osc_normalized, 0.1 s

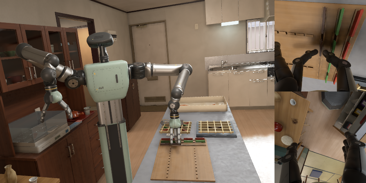R 444 -327 357, 0 0 -100, 0 100 0, 126, tips 0 -75 145, 23 74 147, 0 74 147, -23 74 147. L 376 373 53, 10 -5 -99, -90 42 -11, 11, tips 0 15 144, 23 -102 129, 0 -14 147, -23 -103 129. Base. Camera 1659 -128 687, -96 20 -20, 23 97 -11

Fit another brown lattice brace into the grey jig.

[0.000, 0.000, 0.000, 0.000, 0.000, 0.000, -1.00, 0.000, 0.000, 0.000, 0.000, 0.000, 0.000, 0.000, 0.000, 0.000, 0.000, 0.000, 0.000, 0.001, 0.003, -0.028, 0.000, 0.000, 0.000, 0.82, 0.000, 0.000, 0.000, 0.000, 0.000, 0.000, 0.000, 0.000, 0.000, 0.000, 0.000, 0.000, 0.000, 0.000, 0.000]
